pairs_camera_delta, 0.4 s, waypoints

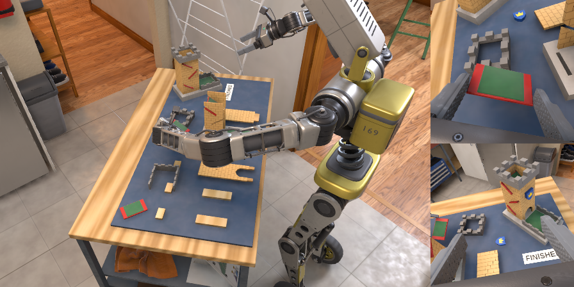R 106 -386 1420, -84 28 46, 16 -68 71, 95. L -146 -59 1388, 14 -15 98, 81 58 -3, 81. Base. Camera 1001, 0 -72 -69

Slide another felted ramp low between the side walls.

R: position x=+0 y=+0 z=+0 | L: position x=+21 y=-21 z=-1 rotation rx=-11.3 ry=+12.4 rz=+19.4 grip=-10 | base forward=+0 left=+0 turn_left=+0.0
